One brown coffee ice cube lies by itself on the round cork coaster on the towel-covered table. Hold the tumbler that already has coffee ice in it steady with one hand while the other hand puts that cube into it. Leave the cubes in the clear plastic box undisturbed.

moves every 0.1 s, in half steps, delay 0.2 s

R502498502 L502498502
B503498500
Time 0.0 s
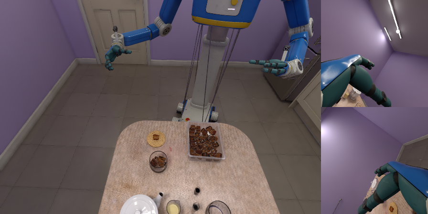C547 R453602420566486427431525432096t515488623i521606624m504606625e503602522 L596587386401493511508539592096t515512623i521394624m504394625e688588470

B509493500
R498498500 L498498500 B518485500
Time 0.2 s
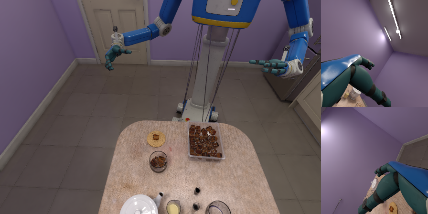C547 R453602420566486427431525432096t515488623i521606624m504606625e503602522 L596587386401493511508539592096t515512623i521394624m504394625e687588470

B527477500
B536471500
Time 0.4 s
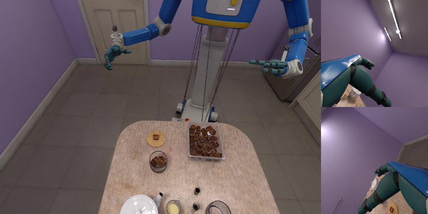C547 R450601418567486427430524432096t515488623i521606624m504606625e499602520 L594587384401493511507539592096t515512623i521394624m504394625e684588468

B542466499
B548462499
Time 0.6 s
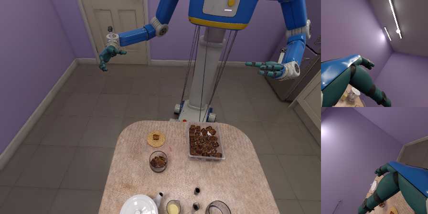C547 R442601413567486427431524432096t515488623i521606624m504606625e491602515 L586587379401493511507539592096t515512623i521394624m504394625e675588463

B550460500
B552459500
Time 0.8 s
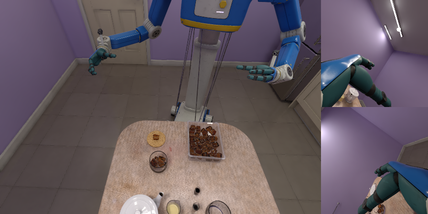C547 R429602406566486427431525433096t515488623i521606624m504606625e480602508 L573587372401493511508539592096t515512623i521394624m504394625e664588456

B551459499
B548461499
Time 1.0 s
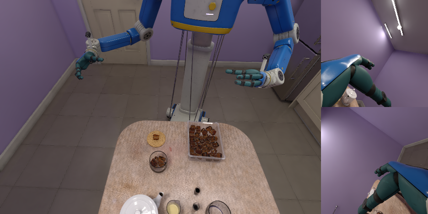C547 R417602399566486427431525432096t515488623i521606624m504606625e467602501 L560587364401493511508539592096t515512623i521394624m504394625e652588448

B545464500
B539469500
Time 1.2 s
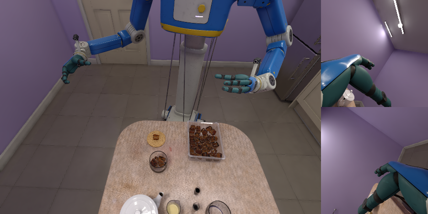C547 R405602392566486426431525433096t515488623i521606624m504606625e456602494 L548587357401494511508539592096t515512623i521394624m504394625e640588441

B533474500
B524480500
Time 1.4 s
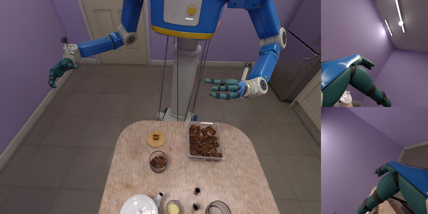C547 R395602386566486426431525433096t515488623i521606624m504606625e446602488 L538587351401494511508538592096t515512623i521394624m504394625e631588435

B516487500
hold
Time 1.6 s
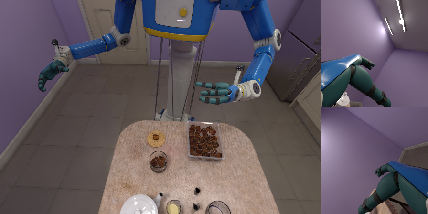C547 R388603382566486427431525433096t515488623i521606624m504606625e440602485 L531587347401494511508538592096t515512623i521394624m504394625e624588432

hold
hold
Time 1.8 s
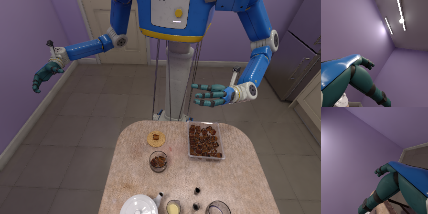C547 R386603381566486427431525433096t515488623i521606624m504606625e439602484 L529587346401494511508538592096t515512623i521394624m504394625e623588431

Rm500499500 B501499500
Ri498500500m500485500
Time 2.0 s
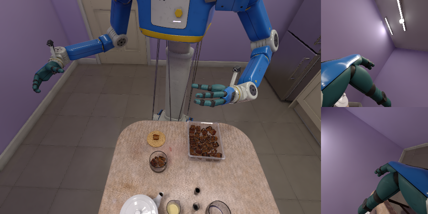C547 R388601381566486427430525432096t515488623i521606624m504606625e439602484 L532587347401493511508539592096t515512623i521394624m504394625e623588431

Ri496500500m500453485
Ri495500500m501444465
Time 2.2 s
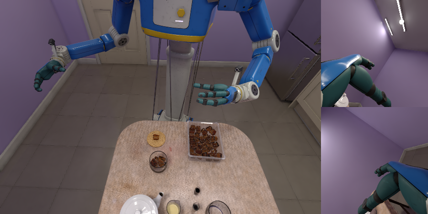C547 R388601381566486426430525433096t515488623i521606624m504603625e438602483 L532587346401493511508539592096t515512623i521394624m504394625e622588430

Ri496500500m502456453
Rm502480462
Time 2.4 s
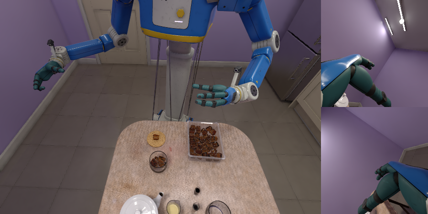C547 R387602380566486426431525433081t515488623i518606624m504563612e438602483 L530587346401494511508538592096t515512623i521394624m504394625e622588430

Rm501494481
hold
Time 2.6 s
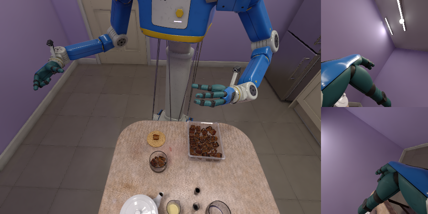C547 R387602381566486426431525433072t515488623i516605624m506545581e438602483 L530587346401494511508539592096t515512623i521394624m504394625e622588430

Rm500500498
R508506498500498504500t500511501i500484501 L496506498502498498500
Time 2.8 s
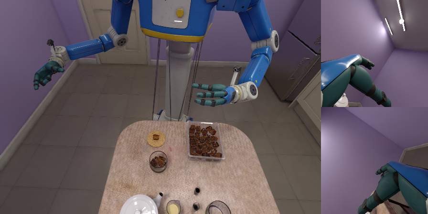C547 R387602381566486426431525433071t515488623i516605624m506543575e438602483 L531587346401493511508539592096t515512623i521394624m504394625e622588430

R524518493502492508500 L490522492504496492500
R546530487504486514500t500514501i500485501 L486538488506494486500
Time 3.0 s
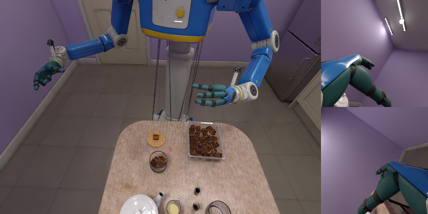C547 R388602381567487427431524432068t515490624i516602625m506544574e438602483 L530588346401494511508538592096t515512623i521394624m504394625e622588430

R564536486503482520500t500512500i500488500 L488548486508490484500
R578540484505480524500t500513500i500494500 L490556486510488482500
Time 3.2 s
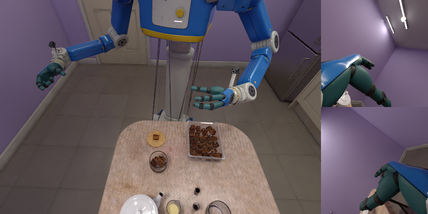C547 R392606379571491430433522429053t515499624i516590625m506544574e439603482 L529592344400498509508536593096t515512623i521394624m504394625e622588429

R586542484505478526500t500511500i500495500 L490562486513488480500
R591544482505478528500t500505500i500497500 L488566486513486478500
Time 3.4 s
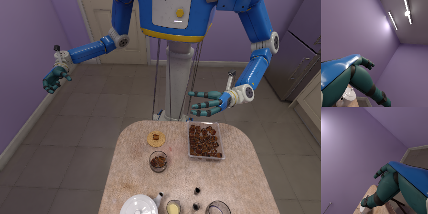C547 R400611378576498435436518425042t515506624i516583625m506544574e441603482 L527598342400504504505532595096t515512623i521394624m504394625e621589429

R593546482505476528500t500504500 L488568486513486478500
R593548482505476528500t500507499i500491499m500500499 L488566486513486478500
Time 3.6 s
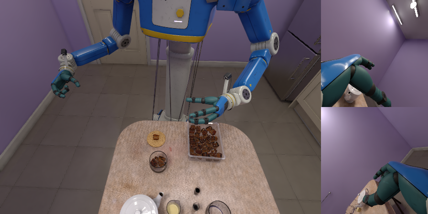C547 R410616376581507442441513420036t515512624i516582625m506544574e443604482 L526606341401512500503527596096t515512623i521394624m504394625e621589428

R589548482503476528500t500502500i500499500m500499500 L488566486513486478500
R589548482503478528500t500509499i500490499m500500499 L486568486515486478500
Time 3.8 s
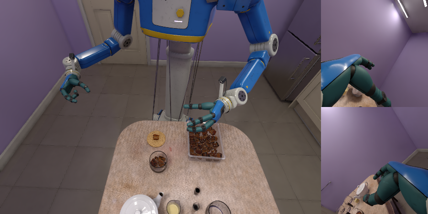C547 R420622374584517449447509415033t515514624i516579625m506544574e445605482 L525613339402519496500522597096t515512623i521394624m504394625e620590427

R591548482505478528500t500498500i500503500m500500501 L486566486515486478500
R592550484505476528500 L488566486513486478500
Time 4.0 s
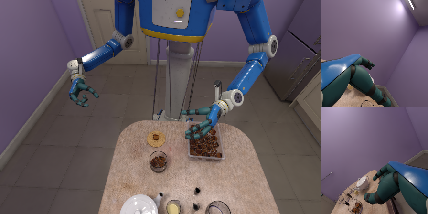C547 R429627372586526456454505411029t515516624i516577625m506543574e446605481 L523621337404527492497517598096t515512623i521394624m504394625e619591426

R588550484505476526500 L488566488513488478500
R588552484505478526500 L488568488513488478500
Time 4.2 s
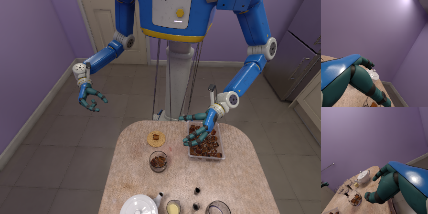C547 R439633371586536464461502408029t515516624i516577625m506544574e448606480 L522629335407535489493513599096t515512623i521394624m504394625e617593424

R587554482505478528500 L488566488513486478500
R589558482505476528500 L490568488513486478500e477516477
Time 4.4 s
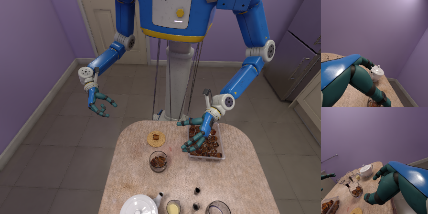C547 R449640369585544472469501405032t515515624i516579625m506544575e449606479 L521636334411543487490509599096t515512623i521394624m504394625e615594422

R586558484505476528500e495504476 L490568490513486478500e475514473
R582560486505480526500e487500478 L490566490513488480500e471516477
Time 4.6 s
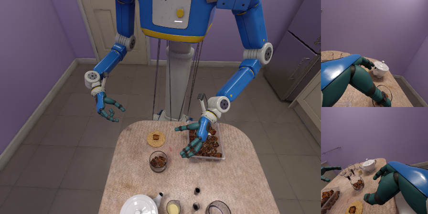C547 R458646367582554481477500403032t515514624i516579625m506544575e450607476 L520644332415550484485505599096t515512623i521394624m504394625e612596420

R570560488503484522500 L492560494510490484500e468516485
R558558492502488514500e505504474 L494554496506494488500
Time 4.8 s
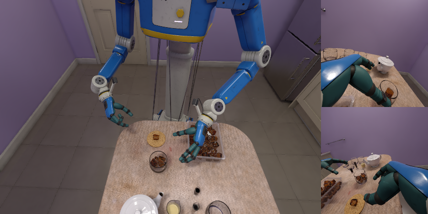C547 R467653366578562488485500401032t515514624i516579625m506544575e449607474 L519652331420557483481502598096t515512623i521394624m504394625e609598417

R544550495e499502478 L498546500
R528536499500498502500e492500488 L498530502
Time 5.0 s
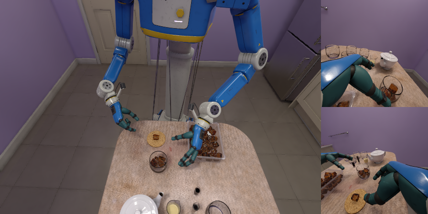C547 R473660365575566492490500401032t515514624i516579625m506544575e449607471 L519659330423561482478500598096t515512623i521394624m504394625e605600416

R512516502 L500514502
hold
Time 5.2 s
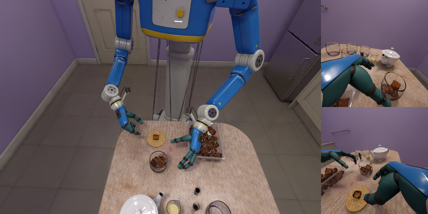C547 R476664364574567493491500400032t515514624i516579625m506544575e448607469 L518662330423561483478500598096t515512623i521394624m504394625e603601417

hold
hold
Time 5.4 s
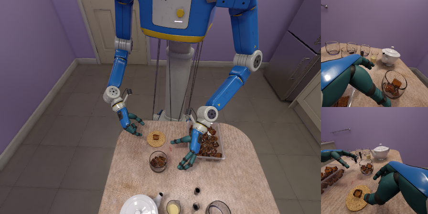C547 R477665364574567493491500400032t515514624i516579625m506544575e448608469 L518663330423561483478500598096t515512623i521394624m504394625e602601417

L500496502
hold
R500496502 L502494502
L502492504
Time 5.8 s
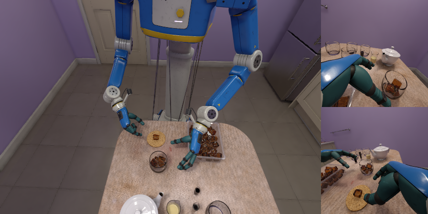C547 R477665364574567493491500400032t515514624i516579625m506544575e448608469 L518663330423561483478500598096t515512623i521394624m504394625e602601417

R500496504
L500498502
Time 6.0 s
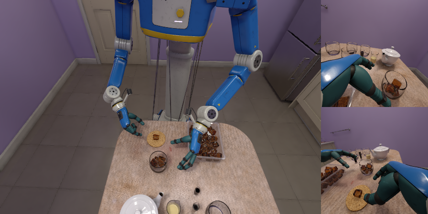C547 R477665364574567493491500400032t515514624i516579625m506544575e448608469 L518662330423561483478500598096t515512623i521394624m504394625e603601417

hold
R502500500t500502500i499498500 L498498500
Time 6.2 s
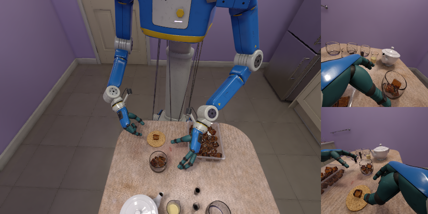C547 R477665364574567493491500400032t515514624i516579625m506544575e448608470 L519662330423561483478500598096t515512623i521394624m504394625e603601417

R514510500t500507500i500494500m500500499 L484508500
R530524499t500502500i500498500e504502490 L468522497500498500500
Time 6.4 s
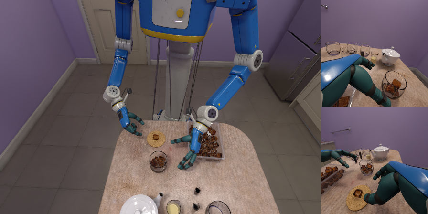C547 R477665365574567493491500400032t515514624i516579625m506544575e448608469 L518662330423561483478500598096t515512623i521394624m504394625e603601417

R540534499t501509500i501493500e500502486 L456532493
R544540497t500498500i500501500e499502480 L452536491
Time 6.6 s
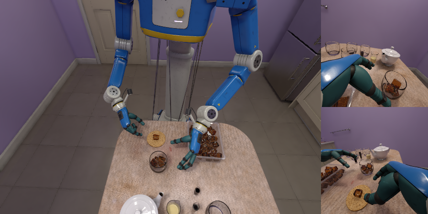C547 R479667364574567493491500400027t515518624i515576625m506544574e449608468 L516664330423561482478500598096t515512623i521394624m504394625e598603417

R544538497500502500500m500500501e497500478 L450534491
R540534499e497500478 L458532493
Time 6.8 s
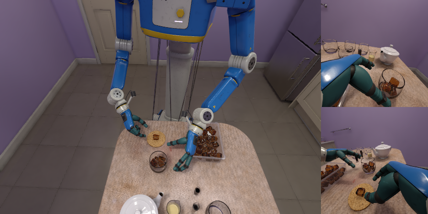C547 R483671364574567493491500400023t515520624i516574625m506544574e449608466 L512668329423561482477500597096t515512623i521394624m504394625e591606417

R534528499e495500478 L462526495
R530522501e503502480 L470522495
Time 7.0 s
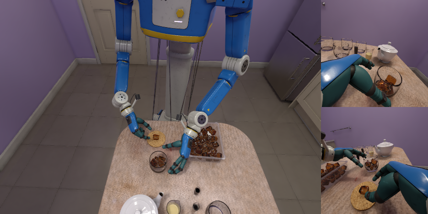C547 R488675363574567493490500400027t515518624i516576625m506544574e448608464 L506672327423561482477500597096t515512623i521394624m504394625e584607416

R522516501e504500484 L478514495
R516512500e502500488 L484510498
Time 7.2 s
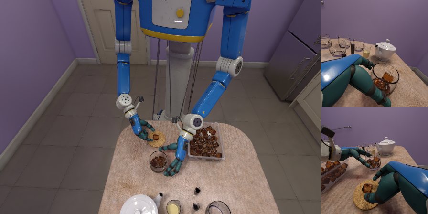C547 R491678363574567493490500401028t515517624i515576625m506544575e448608462 L503675327423561482477500597096t515512623i521394624m504394625e579608416

R508506500 L492504500
L496500502
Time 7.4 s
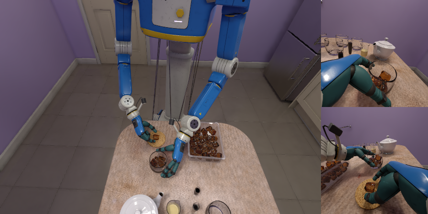C547 R493680363574567493490500401028t515516624i515576625m506544575e449608461 L501677326423561482477500597096t515512623i521394624m504394625e576608416

hold
hold
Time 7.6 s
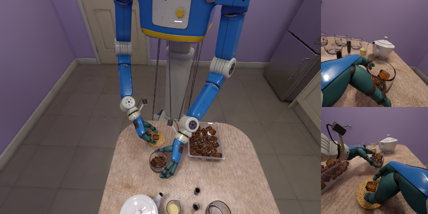C547 R494681363574567493490500401028t515516624i515576625m506544575e449608460 L500677326423561482477500597096t515512623i521394624m504394625e575609416

Rt500505500i500496500 Lt500496501i500504501m500505500
Rt500503500i500498500m500500499
Rt500503500i500498500 Li500506501m500505500
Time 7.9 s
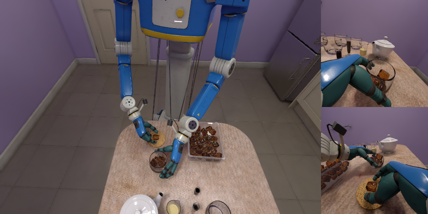C547 R494681363574567493490500401028t515517624i515576625m506544575e449608460 L500677326423561482477500597096t515511623i521395625m504395625e575609416

Rt500502500i500498500 Lt500493500i500506500m500505500
Lt500494500i500505500m500505500
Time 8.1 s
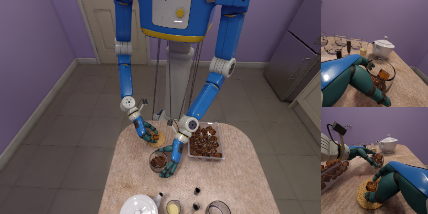C547 R494681363574567493490500401024t515519624i516574625m506544574e449608460 L500677326423561482477500597095t515508624i521399625m504398625e575609416

Rt500502500i500498500 Lt500495500i500504500m500505500
Rm500500501 Lt500495500i500505500m500505500
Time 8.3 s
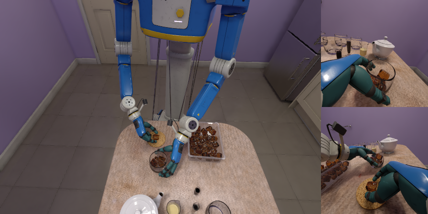C547 R494681363574567493490500401023t515520624i516573625m506544574e449608460 L500677326423561482477500597086t515503624i521403625m504402625e575609416

Rt500503500i500498500m501500500 Lt500494500i500505500m500505500
Rt500500501i499500500m500500501 Li500505500m500505500
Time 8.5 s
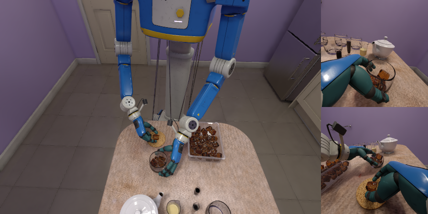C547 R494681363574567493490500401022t515521624i516572625m506544574e449608460 L500677326423561482477500597082t515502624i521405625m504404625e575609416

Rt500503500i500498500m500500499 Lt500499500i500499500m500505500
Rt500499500i500501500m499500500 Lt500496500i500502500m500501500
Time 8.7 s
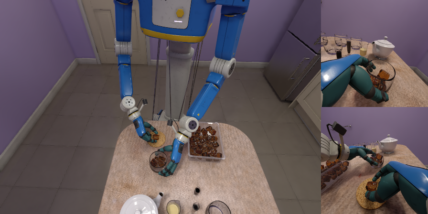C547 R494681363574567493490500401020t515522624i516571625m507543574e449608460 L500677326423561482477500597078t516500624i521407625m504407625e575609416

Lt500491501i500505501m500501500
Rm500500501 Lt500487501i500508501m500502500
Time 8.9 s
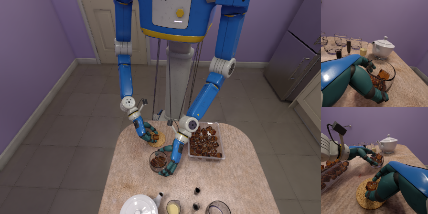C547 R494681363574567493490500401020t515523624i516571625m506543574e449608460 L500677326423562482477500597079t515500624i521407625m504407625e575609416

Lt500487501i500508501m500503500
Lm500504500
